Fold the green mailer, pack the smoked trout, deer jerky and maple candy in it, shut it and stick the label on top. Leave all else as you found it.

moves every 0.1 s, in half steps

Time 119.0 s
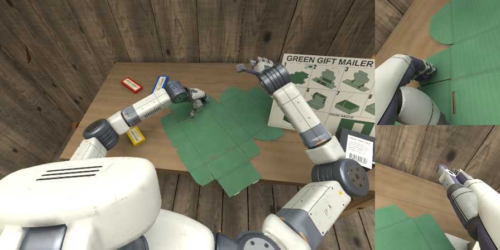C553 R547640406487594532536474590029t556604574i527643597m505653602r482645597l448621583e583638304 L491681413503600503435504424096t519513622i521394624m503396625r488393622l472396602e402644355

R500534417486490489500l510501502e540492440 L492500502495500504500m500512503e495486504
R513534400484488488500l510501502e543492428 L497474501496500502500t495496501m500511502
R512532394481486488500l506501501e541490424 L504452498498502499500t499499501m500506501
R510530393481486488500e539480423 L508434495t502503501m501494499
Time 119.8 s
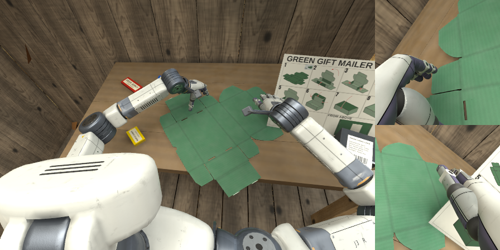C553 R552653367499599511519489598029t556604574i527643597m505653602r482645597l460623585e598631273 L492668413504600503435505424096t514512623i521394624m504396626r488393622l472396602e401637356

R563534426481494500500 Lt501500500
R574532435480498502500
R579532441482500503500
R580532444482500503500
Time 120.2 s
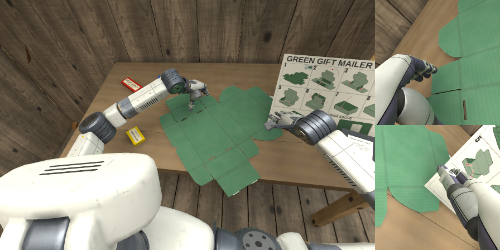C553 R568660350499600496516504599029t556604574i527643597m505653602r482645597l460623585e601622254 L491668413504600503435505424096t515512623i521394624m504393625r488393622l472396602e401637356

R580532444482500503500
R580530444482500503500
R570526452485500502500
R539516472
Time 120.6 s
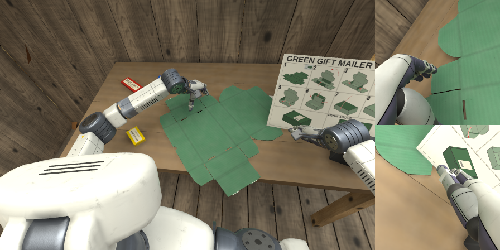C553 R584666338497599484515517597029t556604574i527643597m505653602r482645597l460623585e599614242 L491668413504600503435505424096t515512623i521394624m504393625r488393622l472396602e401637356

hold
hold
hold
hold
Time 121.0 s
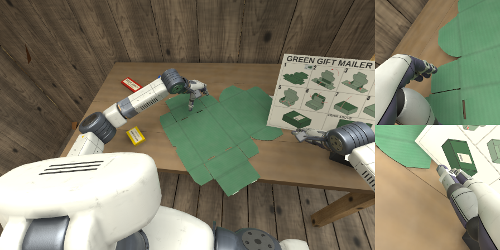C553 R585667338497598483515517597029t556604574i527643597m505653602r482645597l460623585e599613241 L491668413504600503435505424096t515512623i521394624m504393625r488393622l472396602e401637356

hold
R498498499
hold
L501500498
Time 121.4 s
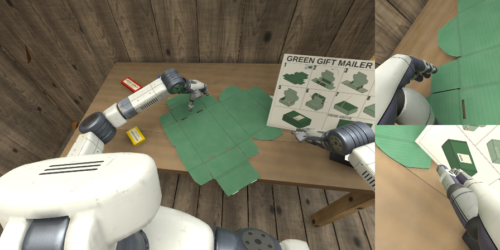C553 R585666337497598483515517597029t556604574i527643597m505653602r482645597l460623585e599613241 L491668413504600503435505424096t515512623i521394624m504393625r488393622l472396602e401637356

hold
hold
hold
hold
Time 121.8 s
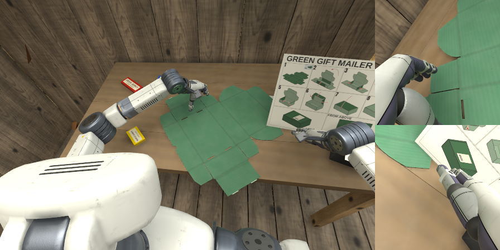C553 R585666337497598483515517597029t556604574i527643597m505653602r482645597l460623585e599613241 L492668413504600503435505424096t515512623i521394624m504393625r488393622l472396602e401637356

hold
hold
hold
hold
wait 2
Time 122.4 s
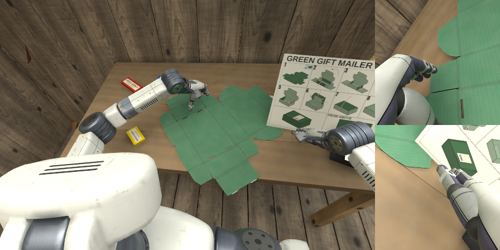C553 R585666337497598483515517597029t556604574i527643597m505653602r482645597l460623585e599613241 L492668413504600503435505424096t515512623i521394624m504393625r488393622l472396602e401637356

hold
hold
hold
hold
